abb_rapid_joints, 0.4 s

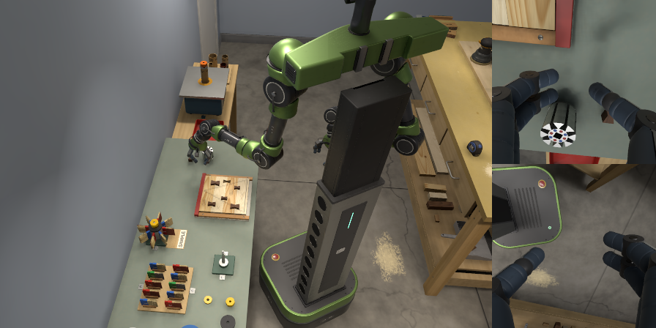R joints -29 -34 124 24 -110 30, 199 -95 143, 19 19 -96, 98 -3 19, 62, tips 0 -41 146, 12 38 146, -12 38 146. L joints 24 3 84 -25 -58 -136, 475 433 83, -3 -4 -100, 50 87 -5, 32, tips 0 25 145, 12 -24 146, -12 -24 146. Torso joints 817. Base. Camera -903 843 1575, 62 -30 -73, -42 -91 1
T_ROB_R: MoveAbsJ [-29.2,-33.9,124.4,23.9,-110.4,30.1], vmax, fine, tool0;
T_ROB_R: g_MoveTo 61.9;
T_ROB_R: Set_thumb [0.0,-40.5,145.6];
T_ROB_R: Set_index [11.5,38.5,146.5];
T_ROB_R: Set_middle [-11.5,38.4,146.3];
T_ROB_L: MoveAbsJ [23.5,3.1,83.8,-25.4,-58.2,-135.6], vmax, fine, tool0;
T_ROB_L: g_MoveTo 31.6;
T_ROB_L: Set_thumb [0.0,24.6,144.7];
T_ROB_L: Set_index [11.5,-24.2,146.3];
T_ROB_L: Set_middle [-11.5,-24.1,146.4];
Set_torso [816.8];
Set_base [0.0,0.0,0.0];

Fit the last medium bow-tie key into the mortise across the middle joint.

T_ROB_R: g_MoveTo 62.1;
T_ROB_R: Set_thumb [0.0,-39.9,144.8];
T_ROB_R: Set_middle [-11.5,38.9,146.3];
T_ROB_L: MoveAbsJ [21.1,19.5,60.0,-28.4,-52.0,-129.5], vmax, fine, tool0;
T_ROB_L: g_MoveTo 28.7;
T_ROB_L: Set_thumb [0.0,22.2,144.5];
T_ROB_L: Set_index [11.5,-21.5,145.7];
T_ROB_L: Set_middle [-11.5,-20.7,145.8];
